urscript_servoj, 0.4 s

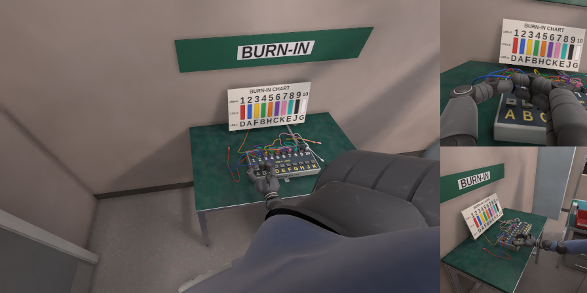R joints -36 5 16 112 13 3 103, 482 -545 107, 90 -42 -10, -42 -91 5, 0, tips 0 -13 158, 15 6 158, -15 12 162. Torso joints 941. Base. Head -35 50. Camera 112 -51 953, 53 -36 -77, -57 -82 0
servoj([-0.6354, 0.0825, 0.2724, 1.9580, 0.2355, 0.0532, 1.7900])
rq_move(255)
set_thumb([0.000, -0.013, 0.158])
set_index([0.015, 0.006, 0.158])
set_middle([-0.015, 0.012, 0.162])
set_torso([0.941])
set_base([0.000, 0.000, 0.0000])
set_head([-0.6097, 0.8739])

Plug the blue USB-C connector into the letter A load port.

servoj([-0.6318, 0.0801, 0.2703, 1.9361, 0.2360, 0.0647, 1.7839])
set_thumb([0.000, -0.008, 0.155])
set_index([0.015, 0.005, 0.158])
set_middle([-0.015, 0.005, 0.158])
set_base([0.000, 0.000, -0.0001])
set_head([-0.6075, 0.8730])
